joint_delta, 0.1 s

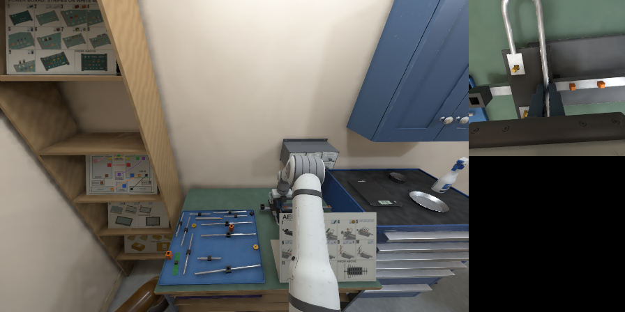R joints 13 55 81 -1 44 -12, 678 -141 867, 0 -1 -100, 0 -100 1, 6. Torso joints 564. Base. Camera 14 148 1619, 86 -2 -51, -2 -100 0

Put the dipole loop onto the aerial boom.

R500501499501499499518 B500500500
